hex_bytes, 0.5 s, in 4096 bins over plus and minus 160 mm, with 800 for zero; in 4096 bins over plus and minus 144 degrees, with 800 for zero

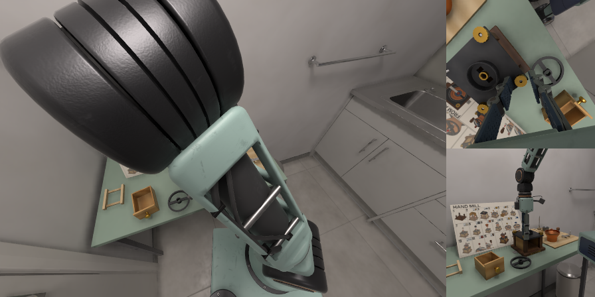R -161 571 325, 0 100 0, -7 0 -100, 36. Base. Camera 690, 0 77 64, 100 0 0

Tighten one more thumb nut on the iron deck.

7F17F08008018004AABCD800800800
